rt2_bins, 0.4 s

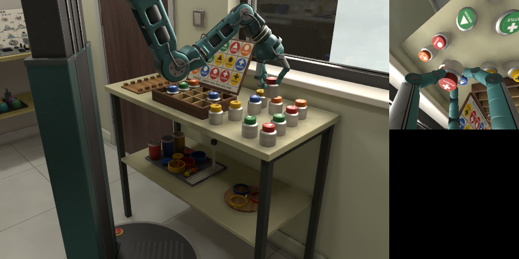R 503 164 139, 17 20 -97, -95 29 -11, 40, tips 0 -28 152, 26 15 152, -24 14 154. Base. Camera 233 -998 498, 1 91 -42, 100 -2 -1

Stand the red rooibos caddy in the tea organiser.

0 56 141 126 125 124 133 211 128 128 128 128 128 128 128 128 128 128 128 128
